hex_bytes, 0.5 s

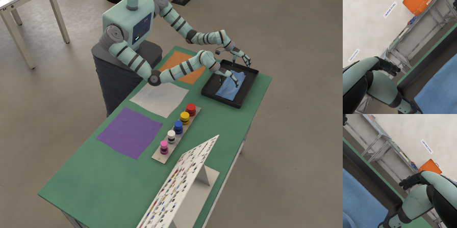R 314 1016 1086, 30 94 -16, 82 -34 -46, 81, tips 12 -7 104, 17 86 105, 4 87 105. L 407 1017 1252, 29 94 -16, -82 34 46, 81, tips 13 8 104, 18 -86 105, 3 -86 105. Base. Camera 1103, 0 76 65, 100 0 0

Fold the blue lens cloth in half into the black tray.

7F786A82C8FA80C8092898018368027FF7D07FE8007B380180078682B6A38028012358027AC8027FF840806801838801800800800
